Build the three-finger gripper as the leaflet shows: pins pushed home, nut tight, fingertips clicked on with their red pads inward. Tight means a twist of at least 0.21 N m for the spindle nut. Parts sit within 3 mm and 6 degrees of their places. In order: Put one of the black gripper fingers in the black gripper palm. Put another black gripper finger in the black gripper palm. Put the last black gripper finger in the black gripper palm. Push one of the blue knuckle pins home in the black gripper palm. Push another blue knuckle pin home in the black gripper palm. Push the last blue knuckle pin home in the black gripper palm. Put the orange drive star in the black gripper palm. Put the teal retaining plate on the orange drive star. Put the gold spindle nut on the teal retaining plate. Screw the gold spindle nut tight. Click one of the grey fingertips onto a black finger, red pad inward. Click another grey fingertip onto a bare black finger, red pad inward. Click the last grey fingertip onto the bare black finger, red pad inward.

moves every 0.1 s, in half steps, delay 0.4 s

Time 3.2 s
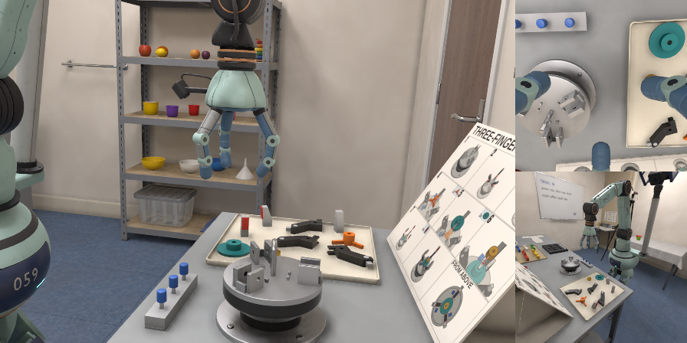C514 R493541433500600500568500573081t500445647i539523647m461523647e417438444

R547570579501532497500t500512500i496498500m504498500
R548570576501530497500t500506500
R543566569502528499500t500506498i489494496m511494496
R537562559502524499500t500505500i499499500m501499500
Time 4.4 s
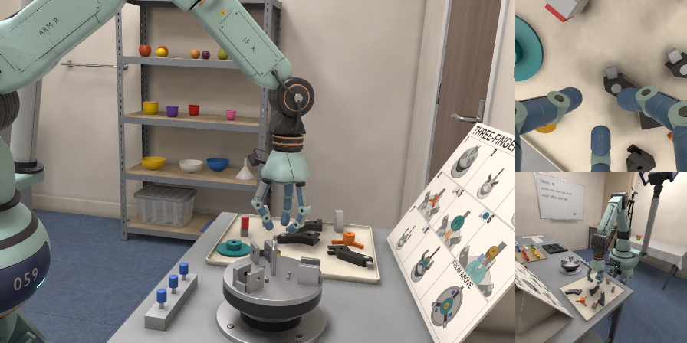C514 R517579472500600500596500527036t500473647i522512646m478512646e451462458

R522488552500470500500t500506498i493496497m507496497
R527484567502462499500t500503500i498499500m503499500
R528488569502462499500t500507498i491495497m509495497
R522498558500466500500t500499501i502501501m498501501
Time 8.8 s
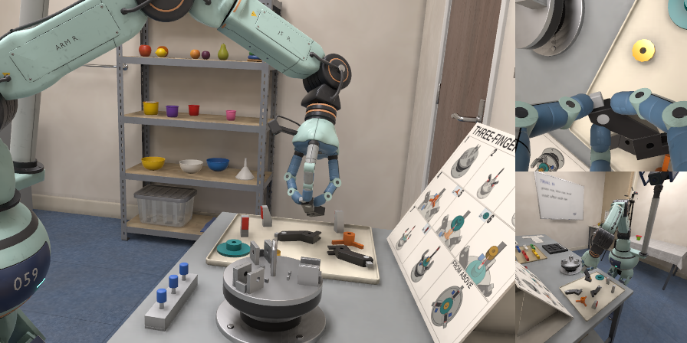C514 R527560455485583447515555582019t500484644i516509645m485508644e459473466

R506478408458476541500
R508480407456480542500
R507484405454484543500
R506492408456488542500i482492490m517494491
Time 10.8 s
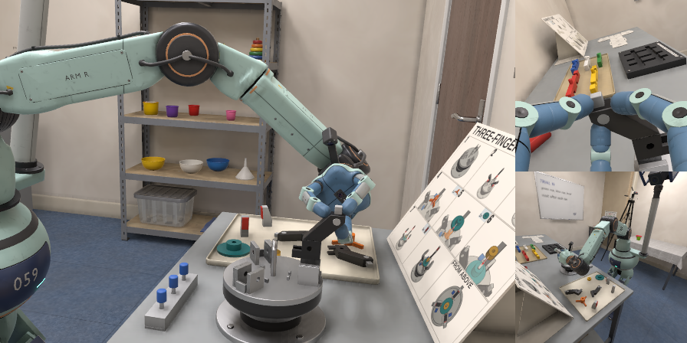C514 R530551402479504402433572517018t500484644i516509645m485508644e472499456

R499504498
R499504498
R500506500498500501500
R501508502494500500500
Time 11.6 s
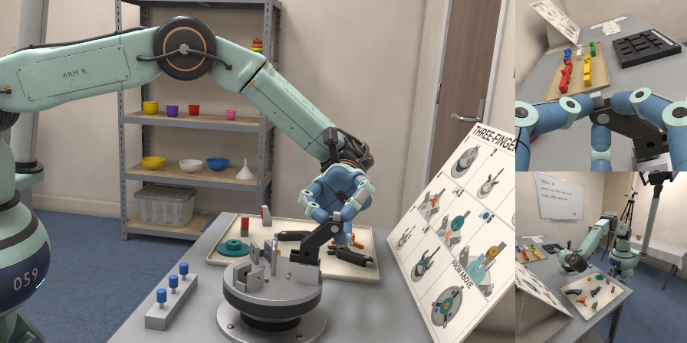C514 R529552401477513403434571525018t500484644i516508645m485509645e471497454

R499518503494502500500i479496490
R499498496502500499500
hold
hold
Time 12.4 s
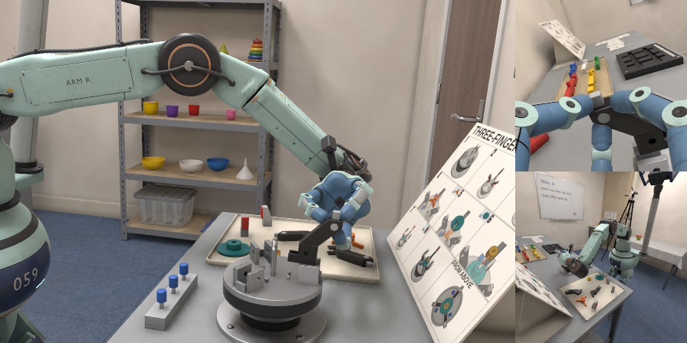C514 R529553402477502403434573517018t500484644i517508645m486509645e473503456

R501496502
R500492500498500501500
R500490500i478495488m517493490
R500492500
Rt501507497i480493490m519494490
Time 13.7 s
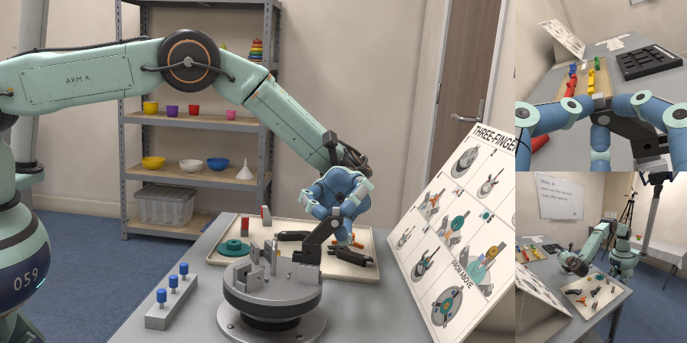C514 R530551402477504403433572519018t500485644i515510645m484509645e472502456

R501504497
R500504496
hold
R499504498498500501500
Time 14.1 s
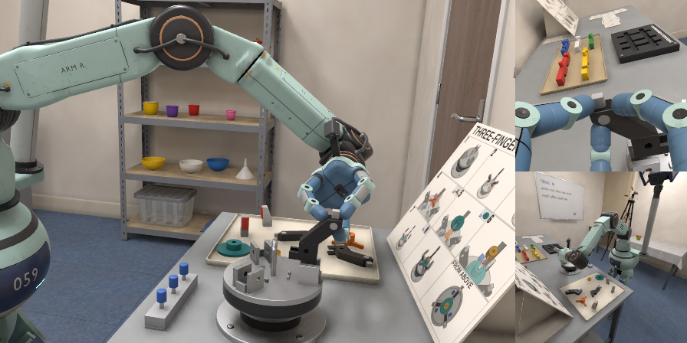C514 R529551401478520404431567529018t500485644i515510645m484509645e470493454

R501506504494500500500
R501506508487500500500
R500508511485500501500
R502508510484500502500
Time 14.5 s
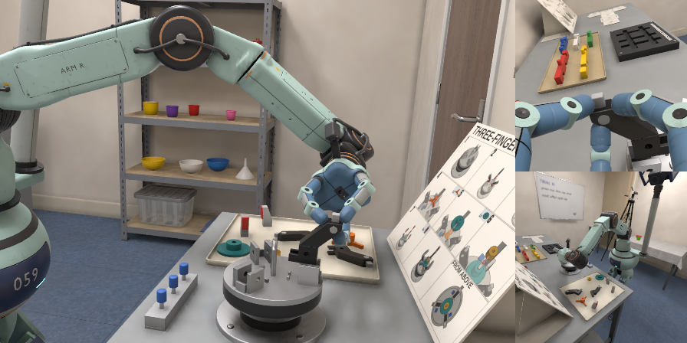C514 R529552400478520405431566530018t500485644i515510645m484509645e470493454

R501508508485500501500
R500510504
R498512501t500506497i480492489m521496489
R498510501499500498500
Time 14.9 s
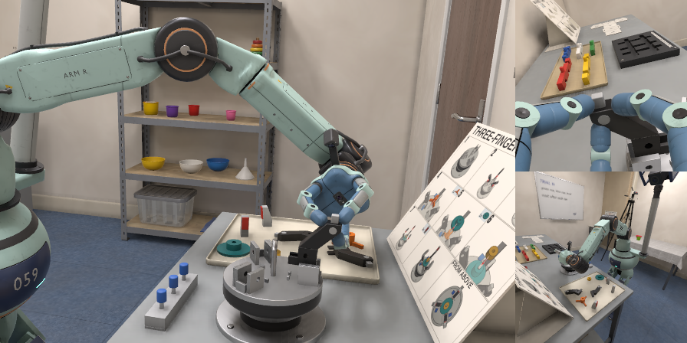C514 R529553402478511403431568524018t500485644i515510645m484509645e471497455

R502508499
R506504500
R506502498
R502504499
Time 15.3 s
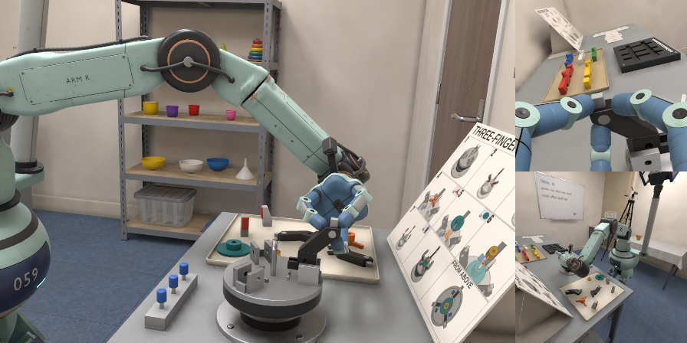C514 R529555403478506403431569520018t500485644i515510645m484509645e472502456

R500506500
R500510500
R498510501501500502500
R498510501
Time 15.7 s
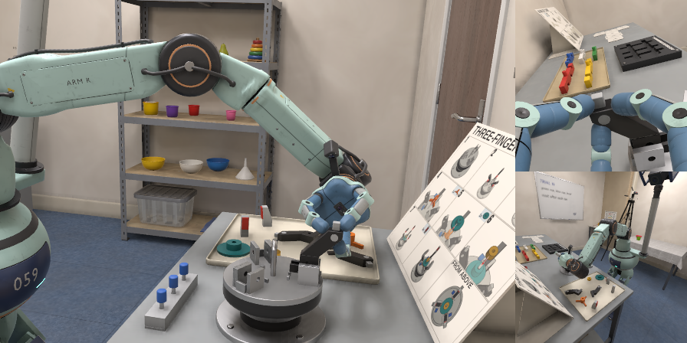C514 R530556403478506403431570520018t500485644i515510645m484509645e473504456

R498508501501500502500i481494490m522496489
R500506500501500502500
hold
hold
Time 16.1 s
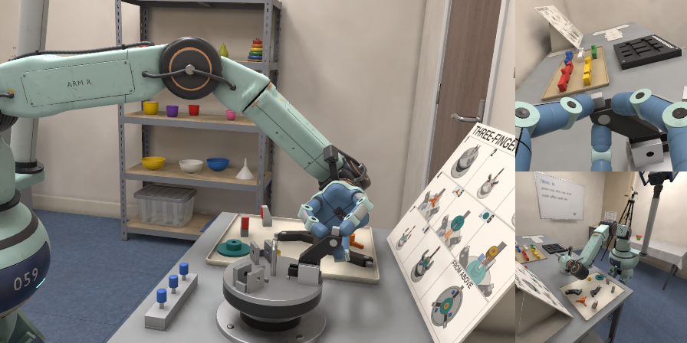C514 R530558403478506403431569520018t500485644i516509645m485509645e473505456

Rt500505498i479495489m519494489
R500498500
R500494500
R500490500
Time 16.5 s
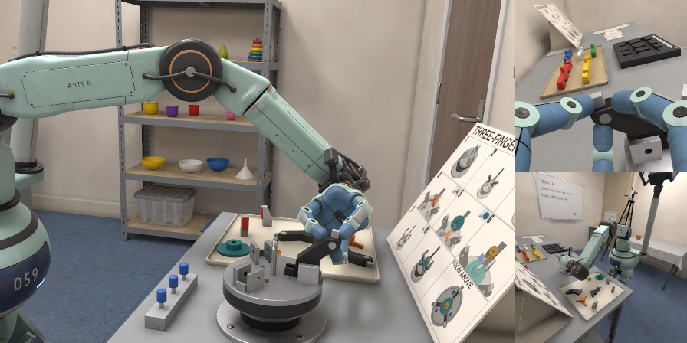C514 R530559403478506403430568521018t500485644i517509645m486510645e473506456

R500490500i477495488
R498492501
Ri478495489
R500498500
hold
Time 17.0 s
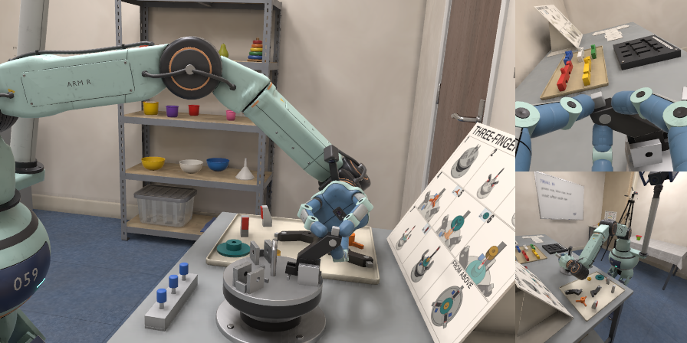C514 R530558403478506403430569521018t500485644i517509645m486510645e473505456

Rm520494489
R502500499499500496500
R504500499497500486500
R504502499496500482500
R502506499498500490500t501504498i478495488
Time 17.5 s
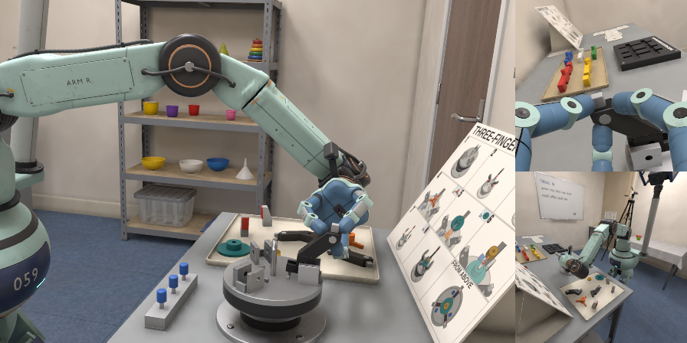C514 R530557403478507403430569521018t500485644i516510645m485510645e473504456

R500508500i478495489
R500508500501500502500t501504498
R498510501t501504498
R498506501501500502500t501504498
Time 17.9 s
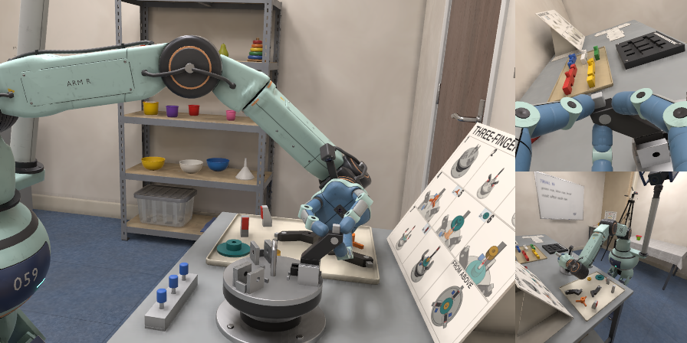C514 R530557402478506403436574519018t500485644i516510645m485510645e473504456

Rt501504498
R500502500t501505498i477496488
Rt501505498
Rt501503499i483496492m515495493
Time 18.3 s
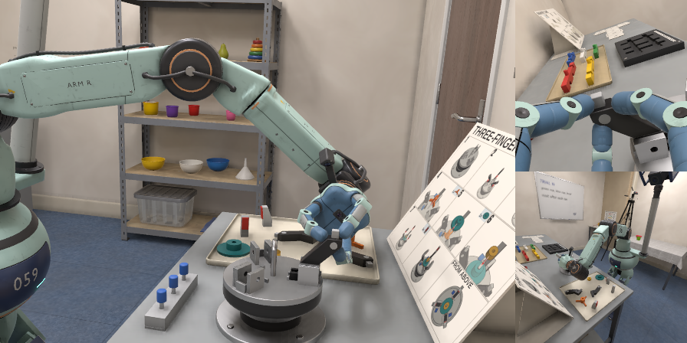C514 R530559402478506403436574519018t500485644i516509645m485510645e473505456

Rt500501500i494499498m505498498
Rt500499500i501501500m499501500
Rt500497500i502502500m497502500
Rt500496500i503503500m497503500
Ri502502500m498502500
hold
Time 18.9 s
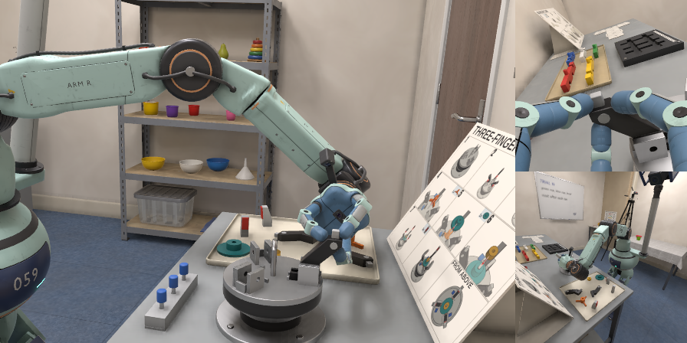C514 R530559402478507403436574520020t500484645i517509645m485509645e473506456

Rt500497500m498501500
Rt500496501i501501501m497501501
Rt500496501
Rt500497501i502501501m497501501
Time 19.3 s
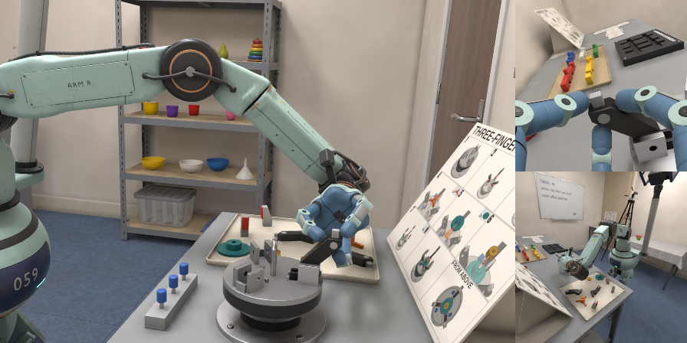C514 R530560402478507403436574520027t500480645i520511645m482511645e473506456

Ri501501501m498501501
hold
R501500502
R501498508
R504494518
R509484535504498499500
R512478549510498498500t500504501i495497500m504498500
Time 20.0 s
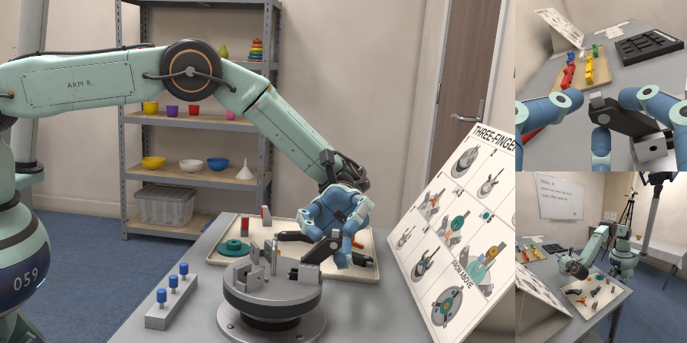C514 R530559402478507403436574520035t500475646i522513647m478513646e473506456

R514484559525496499500
R517498562540494498500t500504500i495497500m504498500
R519510563552492496500t500506500i495497500m504497500
R521518561558492495500t500506500i495497500m504497500
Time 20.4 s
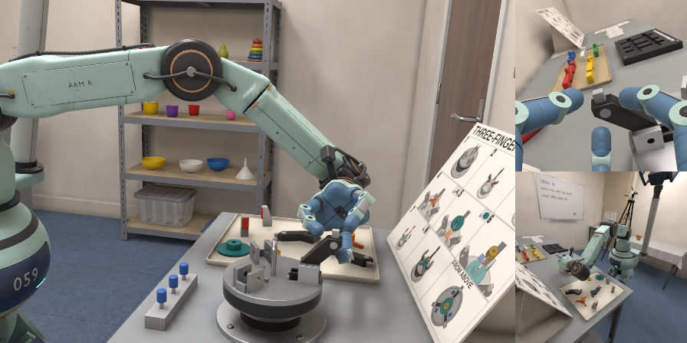C514 R531558407479508403436574520035t500475646i522513647m478513646e473505458

R521520561560492495500t500505500i495497500m504497500
R521522561560492495500t500506500i495497500m504498500
R521522561561490497500t500506500i495497500m504498500
R521522561563490496500t500505500i495497500m504498500
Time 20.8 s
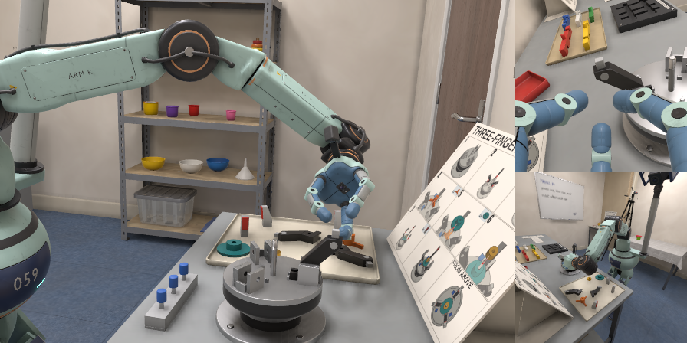C514 R535558420483534407436567536025t500480647i517510647m482511647e470496463

R520524559564492493500t500506500i494497500m504497500
R519526557562492494500t500506500i494497500m505497500
R521526556563490496500t500506500i495497499m505497500
R521526556561490497500m505497500
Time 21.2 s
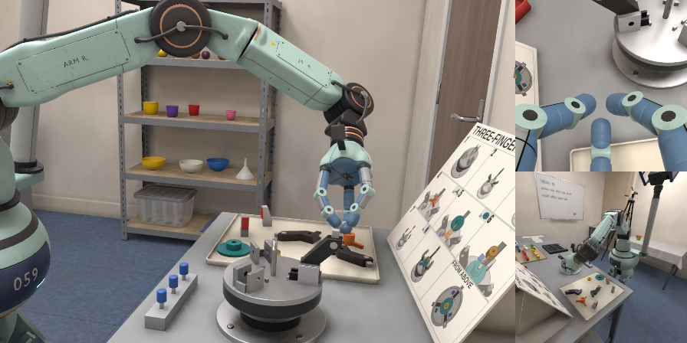C514 R539563433489567426435551556013t500486647i512507647m486508647e466487462

R518530547552494496500t500503499m505497500
R513536536541496495500t500509496i489493494m509495495
R508534521525496497500t500514492i483490489m515492490
R503528507513498500500t500518489i478487484m520489485
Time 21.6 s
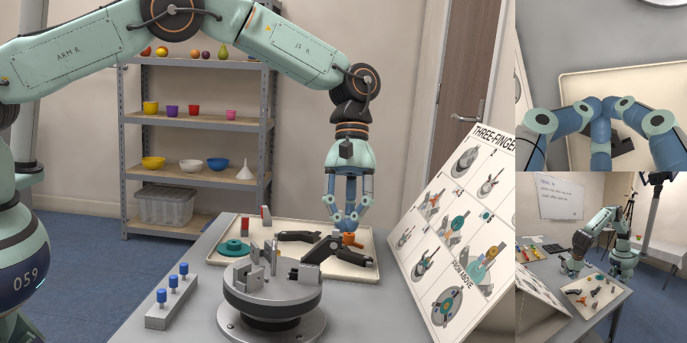C514 R544570449497595469431521569001t500493648i506504648m491505647e465482457

R498516501t500521487i475484480m523487482
R497506499t500524484i471482475m527484477
Rt500524483i470481473m528483475
Ri471482474m527484476
